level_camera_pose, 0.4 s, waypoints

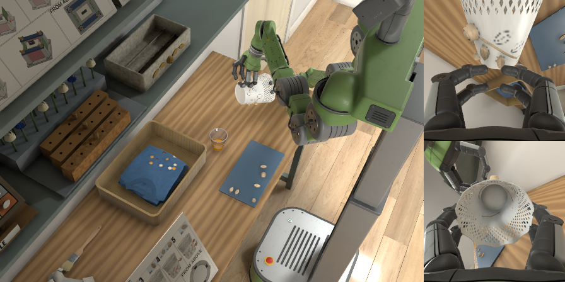R 273 1445 1433, -89 -14 -43, -39 71 58, 112, tips 18 -64 147, 18 64 147, -18 64 147, -18 -62 147. L 162 1371 1391, -30 94 -14, 41 0 -91, 20, tips 18 18 131, 18 -18 130, -18 -18 131, -18 18 131. Base. Camera 1606, 2 78 62, 100 -3 0
R568861608411486457461571558112t500500500i500500500m500500500r500500500 L540843598470594486541500409020t500500500i500500500m500500500r500500500 B500500500

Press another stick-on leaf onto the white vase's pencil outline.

R568861608411486457461571559097t499527503i501459501m501457501r502537501 L542844596469594487541501409021t501500500i500499500r500500499 B500501500
